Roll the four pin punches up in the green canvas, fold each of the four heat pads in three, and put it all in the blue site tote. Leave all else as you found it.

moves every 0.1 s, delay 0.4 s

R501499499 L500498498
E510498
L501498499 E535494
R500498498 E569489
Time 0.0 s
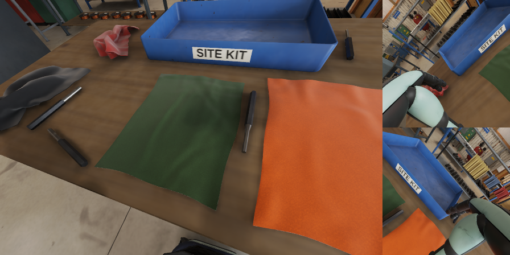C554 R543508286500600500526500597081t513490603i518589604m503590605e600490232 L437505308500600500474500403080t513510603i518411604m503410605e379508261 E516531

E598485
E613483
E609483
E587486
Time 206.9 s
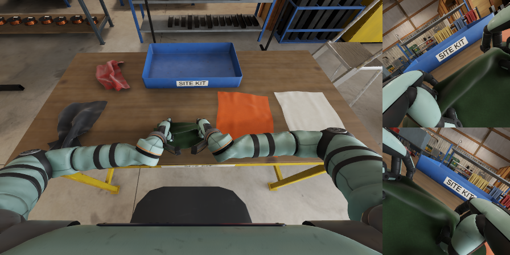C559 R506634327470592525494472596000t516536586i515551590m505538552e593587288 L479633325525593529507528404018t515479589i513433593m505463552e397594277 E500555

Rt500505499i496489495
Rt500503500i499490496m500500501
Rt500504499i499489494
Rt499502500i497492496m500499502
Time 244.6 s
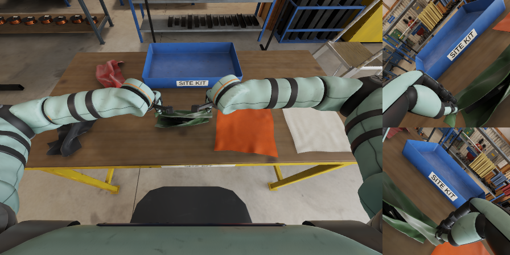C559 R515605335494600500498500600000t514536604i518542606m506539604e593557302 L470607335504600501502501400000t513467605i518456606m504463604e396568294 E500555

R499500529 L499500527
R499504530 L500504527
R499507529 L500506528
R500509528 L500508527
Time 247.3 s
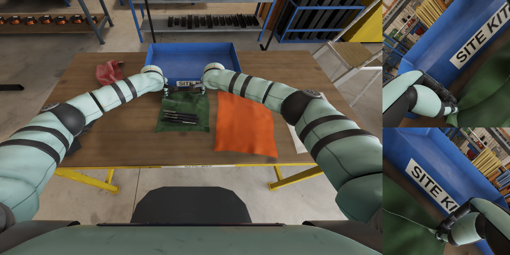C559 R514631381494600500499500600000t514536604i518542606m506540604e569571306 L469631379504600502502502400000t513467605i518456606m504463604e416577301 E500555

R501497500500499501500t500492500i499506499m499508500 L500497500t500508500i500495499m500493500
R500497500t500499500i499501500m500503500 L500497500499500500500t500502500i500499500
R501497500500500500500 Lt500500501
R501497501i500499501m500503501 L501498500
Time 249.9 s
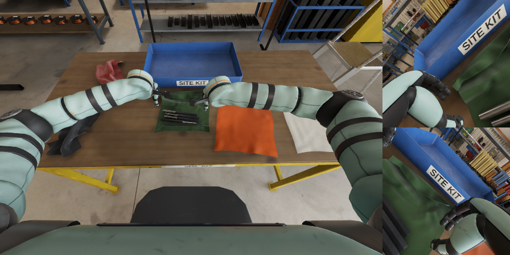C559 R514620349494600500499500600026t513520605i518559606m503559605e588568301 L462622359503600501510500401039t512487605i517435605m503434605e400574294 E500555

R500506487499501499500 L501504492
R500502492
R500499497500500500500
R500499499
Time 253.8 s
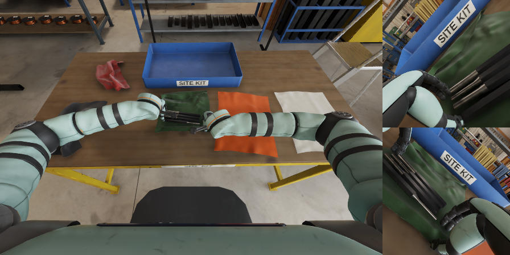C559 R514634333489599501503499600026t513520605i518559606m503559605e591579295 L468633348502600501503501400039t513486605i518435606m503434605e401581291 E500555

R500498499501499498500 L497492498t500495500
R500497499 L496490498t500495500i500504500m500505500
R500497499500499499500 L495489498t500498499i499501500m500501500
L497491495500501500500t501488497i499507499m500503499
R500498500500500499500 L499493491t500499500i499500500m500501500
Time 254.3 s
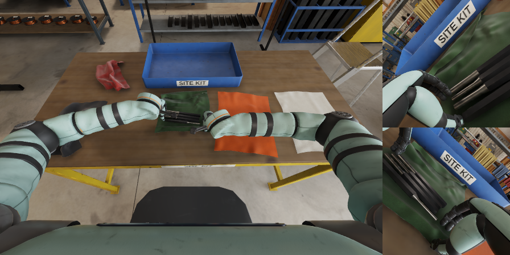C559 R514634333490599502503498600026t513520605i518559606m503559605e591579295 L468633348502600501503501400034t513485605i518438605m503436605e401581291 E500555

R501498500 L499495487501501499500t501489498i500506499m500504499
R501498500e500496502 L500496484501502499500t499504501i500498501m500501501
L501497483
L501498485m500499501
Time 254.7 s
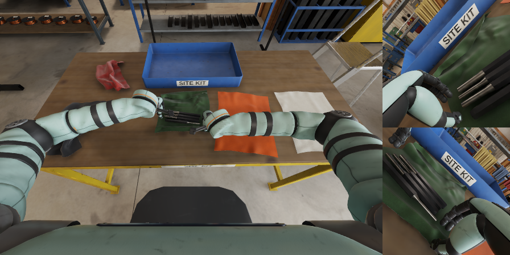C559 R514633333492600502502498600026t513520605i518559606m503559605e591579296 L466629347502600501502501400025t513479604i518442605m503440605e398579290 E500555

R500499500 L501501486
L502503487
L502503489
R501498500 L501504490
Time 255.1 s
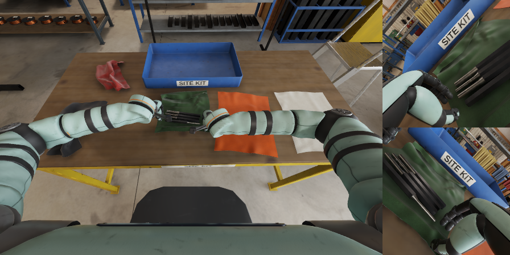C559 R514633333492600502502498600026t513520605i518559606m503559605e590578296 L466628341503600502500502400020t513476604i517443605m503442605e396579288 E500555

L501503492
L501502495
L501500497
hold
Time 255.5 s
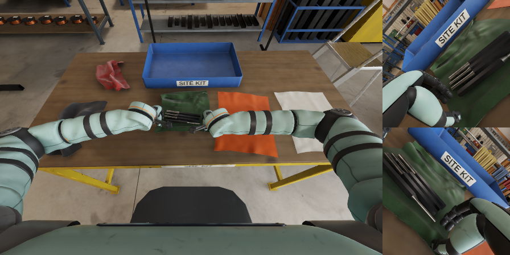C559 R514633333492600502502498600026t513520605i518559606m503559605e590578296 L467629336503600502500502400024t512479604i517442605m503442605e395581286 E500555

hold
R500499499 L500500499
L500502499
L500503499501500501500
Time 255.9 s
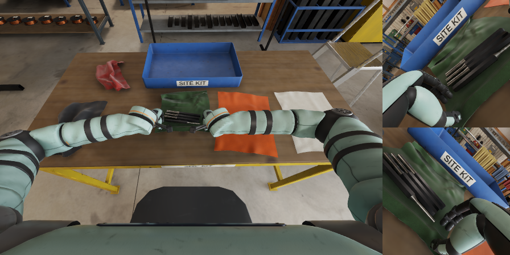C559 R514633334492600502502498600026t513520605i518559606m503559605e590577296 L467631334503600502500502400024t512479604i517442605m503442605e395583285 E500555

R500500498 L500503499
L501503499501500501500
R500499499 L501502499
L500501499
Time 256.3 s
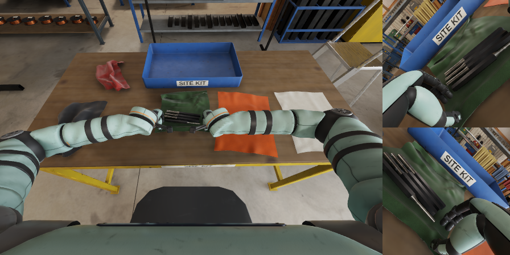C559 R514633334492600502502498600026t513520605i518559606m503559605e590578296 L467632334503600502500502400024t512479604i517442605m503442605e395583285 E500555

R500499499 L500501499
L500500499500500501500
hold
hold
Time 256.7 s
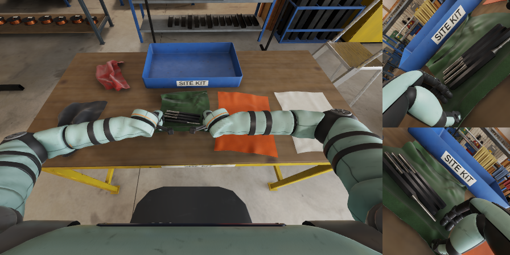C559 R514634334492600502502498600026t513520605i518559606m503559605e590578296 L467633334502600503500503400024t512479604i517442605m503442605e395584284 E500555

hold
R500499499 L501499499
R500500499 L500500499
L500501499
R500500499
L500501499
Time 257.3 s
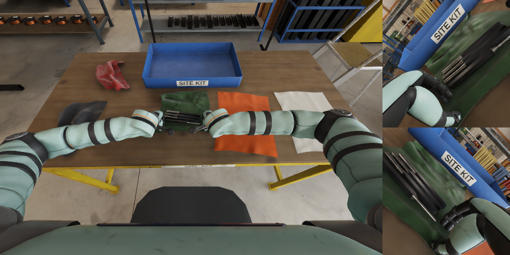C559 R514634334492600502502498600026t513520605i518559606m503559605e590578296 L467634334501600503500503400024t512479604i517442605m503442605e396584284 E500555

Lt500501501
R500501500
Rm500499500
L500500499
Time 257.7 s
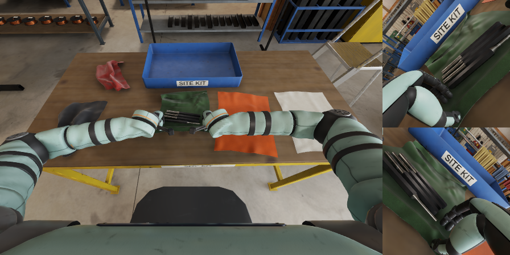C559 R514634334492600502502498600026t513520604i518559606m503559605e590578296 L467634334501600503500503400024t512479604i517442605m503442605e396585285 E500555

hold
L500501500t501502500
hold
Lt501502500
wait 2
R501500499t500505500i500493499m500495500 Lt500496500i500505500m500505500
hold
R500501499t500505500i500494500 Li500505500m500505500
Rt500505500i500496500m500495500 L500500499t500496500i500506500m500506500
Ri500496500m500495500 Lt500496500i500505500m500506500
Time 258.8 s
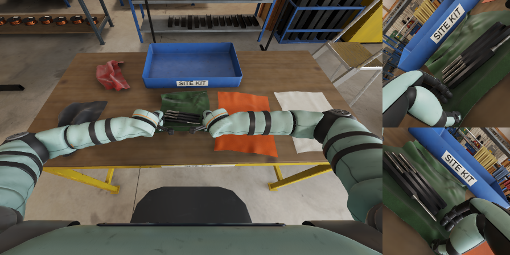C559 R514634334492600502502498600026t513520604i518559606m503558605e590578297 L467634334501600503500503400024t513479604i517442605m503442605e396585285 E500555

Rt500505500i500495500 Lt500496500i500506500m500506500
Rt500505500i500495500m500495500 L500501500t500496500i500506500m500506500
Rt500505500i500495500m500495500 Lt500495500i500506500m500506500
Rt500505500i500494500m500495500 L500501499i500507499m500506499
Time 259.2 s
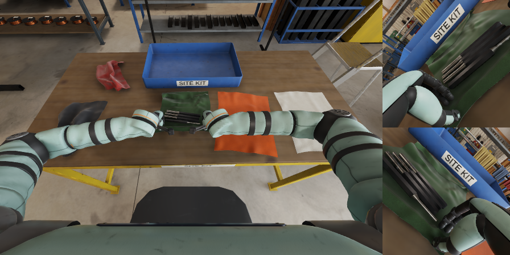C559 R514634334492600502502498600016t513524605i518552605m503554605e590578297 L467634334501600503500503400016t512476604i517448606m503447606e396585285 E500555

Rt500506500i500494500m500495500 Lt500495500i500507498m500506499
R501501500t500502499i500492498m500495500 L500501499t501494500m500506499
R501501500i500495499m500494500 Lt501498499i500503499m500505499
Rm500494500 L500501499t502486495i499508497m501506497
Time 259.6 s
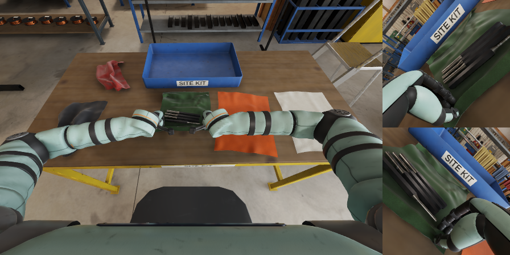C559 R514634334492600502502498600007t513528605i518547606m503549605e590578297 L467634334501600503500503400006t512473605i517454606m503454606e396585285 E500555

Rm500494500 Lt503475489i498516493m501509495
Rt501514496i499491497m500497498 L500500498t504468484i498520489m501512493
Rt503526490i498485493m501495496
Rt504534484i497480489m501492494 L500501499
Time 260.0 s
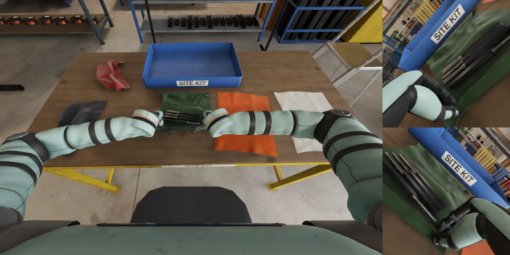C559 R514634334492600502502498600004t512528605i518545606m503543606e590578297 L467634334501600503500503400001t512471605i518458605m503457607e396585285 E500555

Rm501491494 Lt504469484
hold
hold
hold
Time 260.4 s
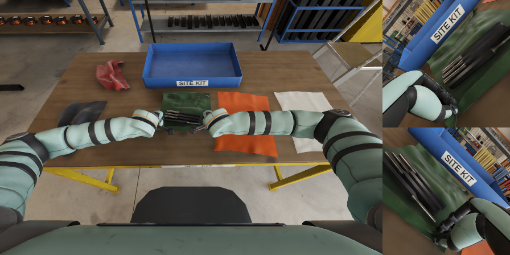C559 R514634334492600502502498600000t513529605i518541605m503540605e590578296 L467634334501600503500503400000t513469604i518460605m504462604e396585284 E500555

Rt504532483i497479488m502491495
L500501500
R500501500
hold
L499500500
R501501501 L499501501
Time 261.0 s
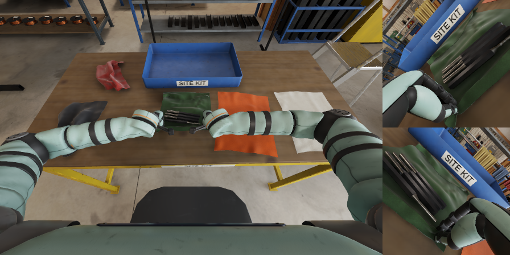C559 R514634334492600502502498600000t513531605i518542605m502540604e590578297 L467634334501600503500503400000t513468604i517459605m504462604e396585285 E500555

hold
L500500500
R500501500
L500501500
hold
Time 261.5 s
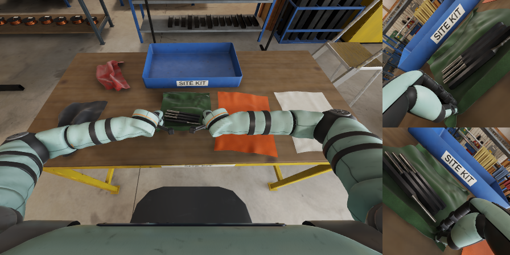C559 R514634335492600502502498600000t513532605i518542605m502540604e590578297 L467634335501600503500503400000t513468604i517459605m504462604e396585285 E500555

R501500500
hold
hold
R500501499
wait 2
R501498497 L500498497
R501497494 L500496493
R501497490 L500497489
R501497487500499500500 L501497486
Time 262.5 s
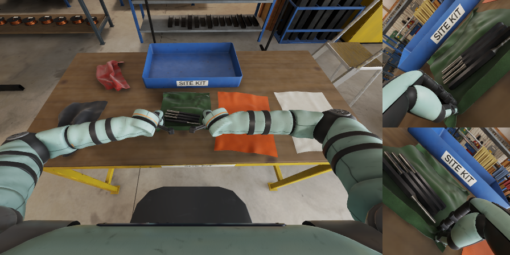C559 R514634335492600502502498600000t513532605i518542605m502540604e590578297 L467634335501600503500503400000t513468604i517459605m504462604e396585285 E500555

R501497486 L501497485i497521488
R501498486 L501498484
R501498486499499500500 L501499484500499500500
R501498486 L501499484
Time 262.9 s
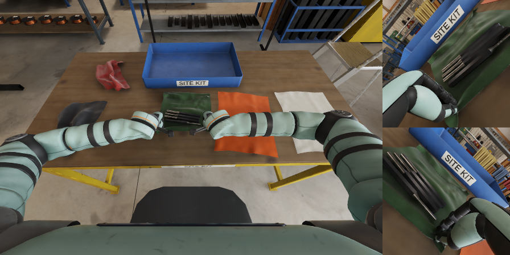C559 R514633331492600502501498600000t513532605i518542605m502540604e591578295 L467633331501600503500503400000t513468604i518459605m504462604e395585283 E500555

R501499486500499500500 L501499484500499499500i497520489
R501499486 L500499484
R500498486500499500500 L500499483499499500500
R500499486500498500500e501500500 L500498483499499499500e498502497
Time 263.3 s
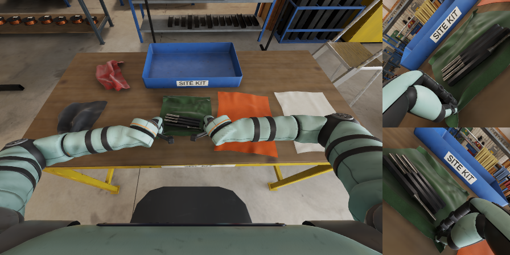C559 R515633326492600501500499600000t513532605i518542605m502539604e592580294 L467633325501600503501503400000t513468604i518460605m504462604e395587281 E500555

R501499487 L500499485
R501499489500499499500 L500499488
R500499491 L500498490499499500500
R500499493500499500500 L500498492
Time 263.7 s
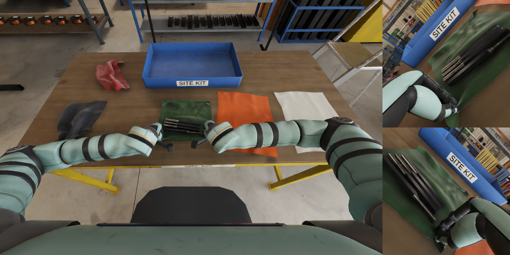C559 R515633320492600501498499600000t513532605i518542605m502539604e593581293 L468633318502600502503502400000t513468604i518459605m504462604e394590278 E500555

L500499495
hold
hold
hold
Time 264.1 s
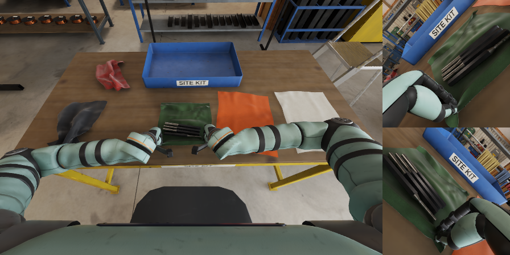C559 R515633316493600501497499600000t513532605i518542605m502539604e593582292 L467633313503600502504502400000t513468604i518459605m504462604e393590276 E500555

R500497499499500500500 L500496500500501499500
R500495500499501500500 L500494501
R500493501499501499500 L500492502499502500500
R500493502498501499500 L500490502497502500500
R500493504497501500500 L500490503497502500500
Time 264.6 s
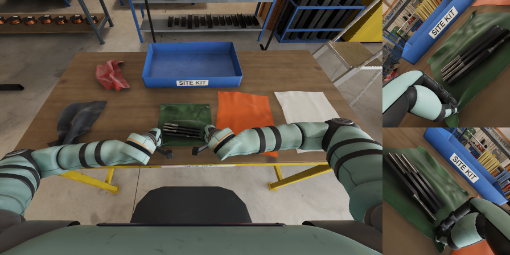C559 R515633315492600501496499600000t513532605i518542605m502539604e594582292 L467633312503600501503501400000t513468604i518459605m504462604e393591275 E500555

R501492505496500500500 L500490504497501500500
R501492505496500500500 L500491505496500500500
R500493505496500500500 L500492506495500500500
R500493507495500500500 L499492507494500500500
